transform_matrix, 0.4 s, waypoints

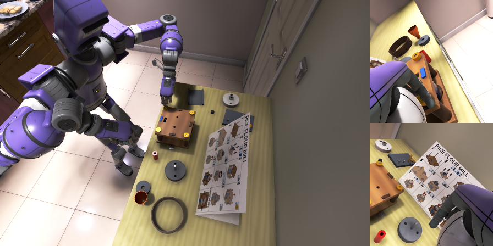R 457 -215 1163, 0 0 -100, 80 61 0, 28, tips 15 17 124, 15 76 125, 6 44 74, -10 40 66. L 383 137 974, 0 0 -100, -38 92 0, 23, tips 15 -19 125, 16 -70 125, 7 -44 74, -10 -40 66. Base. Camera 798 -405 1786, -27 48 -83, 87 50 1
right matrix: -0.606 0.796 -0.002 0.457 0.796 0.606 -0.001 -0.215 0.001 -0.002 -1.000 1.163; gripper: 0.028; thumb: 0.015 0.017 0.124; index: 0.015 0.076 0.125; middle: 0.006 0.044 0.074; ring: -0.010 0.040 0.066
left matrix: -0.924 -0.383 0.000 0.383 -0.383 0.924 -0.003 0.137 0.001 -0.002 -1.000 0.974; gripper: 0.023; thumb: 0.015 -0.019 0.125; index: 0.016 -0.070 0.125; middle: 0.007 -0.044 0.074; ring: -0.010 -0.040 0.066
base: 0.000 0.000 0.000

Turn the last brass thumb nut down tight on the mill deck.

right matrix: -0.606 0.796 -0.003 0.458 0.796 0.606 -0.001 -0.215 0.001 -0.003 -1.000 1.163
left matrix: -0.921 -0.389 -0.002 0.407 -0.389 0.921 -0.002 0.137 0.002 -0.002 -1.000 0.974; gripper: 0.024; index: 0.014 -0.073 0.125; middle: 0.006 -0.044 0.073
